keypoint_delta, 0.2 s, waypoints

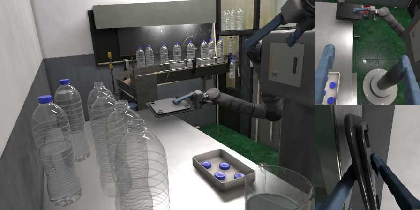R 69 382 1244, -92 1 -40, 7 -98 -19, 13. L 324 54 717, -21 57 80, 97 2 24, 124. Camera 437, -2 29 96, 100 8 0

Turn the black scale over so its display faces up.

R470431489496478511504518493 L500500500
